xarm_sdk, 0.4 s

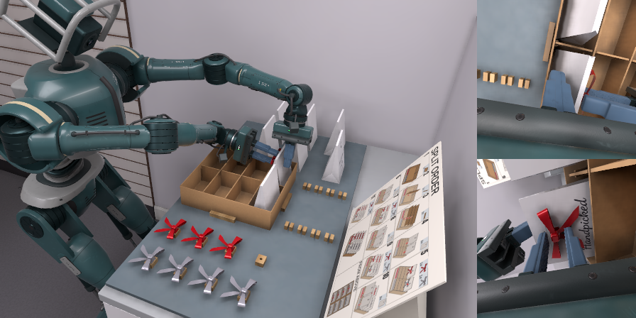R 576 152 125, 97 -14 -19, -18 3 -98, 24. L 626 127 127, -4 -26 -97, -99 14 0, 0. Base. Camera 731 -839 778, -22 80 -55, 96 27 1
right.set_servo_cartesian([575.9, 151.6, 125.0, -100.8, 0.4, -98.1])
right.set_gripper_position(187)
left.set_servo_cartesian([626.3, 127.4, 127.1, 180.0, -15.1, -97.8])
left.set_gripper_position(0)
base.move(0.0, 0.0, 0.0)

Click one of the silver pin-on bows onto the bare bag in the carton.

right.set_servo_cartesian([555.7, 150.0, 130.0, -102.1, 0.2, -98.0])
left.set_servo_cartesian([619.3, 65.6, 127.2, 180.0, -15.1, -97.8])
left.set_gripper_position(3)
base.move(-0.1, 0.2, 0.0)
